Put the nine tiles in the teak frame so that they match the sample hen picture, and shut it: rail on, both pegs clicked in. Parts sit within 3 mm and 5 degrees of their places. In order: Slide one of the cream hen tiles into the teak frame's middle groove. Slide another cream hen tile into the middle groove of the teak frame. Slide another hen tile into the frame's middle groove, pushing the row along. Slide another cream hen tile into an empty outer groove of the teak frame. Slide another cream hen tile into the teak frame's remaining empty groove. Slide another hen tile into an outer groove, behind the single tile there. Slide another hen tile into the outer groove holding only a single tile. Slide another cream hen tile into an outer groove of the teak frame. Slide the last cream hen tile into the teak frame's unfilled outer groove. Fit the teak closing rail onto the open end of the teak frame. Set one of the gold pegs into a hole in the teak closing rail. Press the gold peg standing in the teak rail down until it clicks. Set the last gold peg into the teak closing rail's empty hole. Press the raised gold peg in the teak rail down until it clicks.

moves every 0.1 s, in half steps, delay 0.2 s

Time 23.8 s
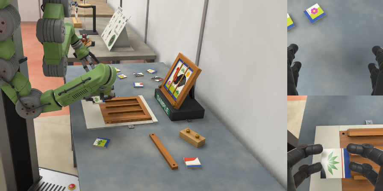C526 R458652559482571568597500526036t518474630i518526630m482531632r482469632e399638508 L442653650556583507505504400126t518574647i518426647m482426647r482574647e408623572

hold
hold
hold
hold
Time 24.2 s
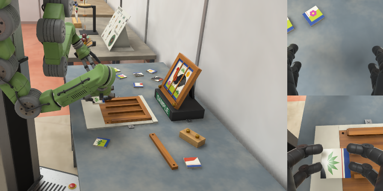C526 R458652559483570569597500524036t518474630i518526630m482531632r482469632e398638509 L444653649556583506503505400126t518574647i518426647m482426647r482574647e408623572

hold
hold
R500520500
R500540504500498500500
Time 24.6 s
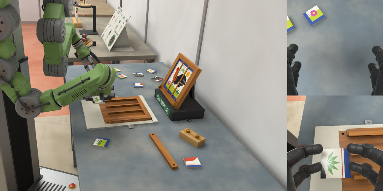C526 R458652560483571569597500524036t518474630i518526630m482531632r482469632e399638509 L444653650556583506504505400126t518574647i518426647m482426647r482574647e408623573

R500554506
R502556506
R500546502498500498500
R498532500
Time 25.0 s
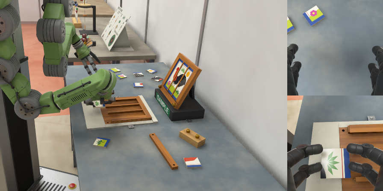C526 R458659560482570569597500526036t518474630i518526630m482531632r482469632e397640509 L444653650556583506504505400126t518574647i518426647m482426647r482574647e408623572

R498516500
R498504500500500500500
hold
hold
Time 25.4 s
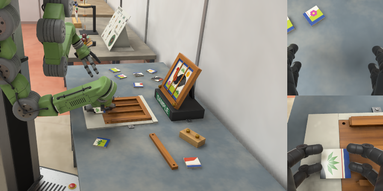C526 R459666561482571568597500526036t518474630i518526630m482531632r482469632e396641509 L444653650556583506504505400126t518574647i518426647m482426647r482574647e408623572

R500504494
R502504490500498500500
R510504494
R518504500
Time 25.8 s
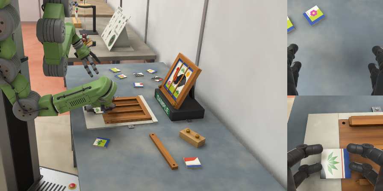C526 R459666560482571568597500526036t518474630i518526630m482531632r482469632e396641509 L443653650556583506504505400126t518574647i518426647m482426647r482574647e408623572

R526504503
R530504507
R530504507
R528502507
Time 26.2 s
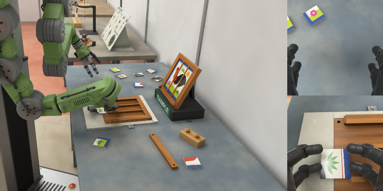C526 R463666561481571568596500527036t518474630i518526630m482531632r482469632e400640509 L443653650556583506504505400126t518574647i518426647m482426647r482574647e408623572

R516502506
hold
hold
hold
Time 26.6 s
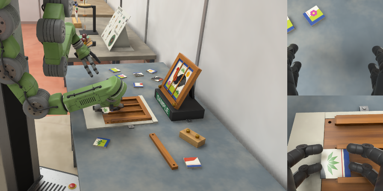C526 R468666562481571568596500527036t518474630i518526630m482531632r482469632e405639510 L444653650556583506504505400126t518574647i518426647m482426647r482574647e408623572

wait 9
R500500498t500493503i500509504m500473489r500527489 L503498522500498502500t500494500i500506500m500506500r500494500
R500498496t500489509i500511510m500473498r500528498 L509494548500494504500t500489500i500511500m500511500r500489500e491516552
R502496494t500486514i500515514m500478508r500523508 L518492580498490506500t500489500i500511500m500511500r500488500e492522584
R500496492m500481509r500520509 L529490601498488508500t500491500i500511500m500511500r500489500e497520608
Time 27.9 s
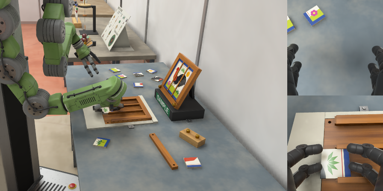C526 R468666562481571568596500527040t518472631i518528631m482531632r482469632e405639510 L444653651555583506504505400126t518572647i518428647m482428647r482572647e408624574

R498500494m500485506r500516506 L547488609500486510500t500494500i500511500m500511500r500489500
R498504498m500489503r500513503 L567488604500484510500t500495500i500511500m500511500r500489500
R498506498t500497500m500493501r500509501 L588490586498484512500t500495500i500511500m500511500r500489500
R498506498t500500499m500496500r500506500 L606488563498482512500t500493499i500511498m500511498r500490498
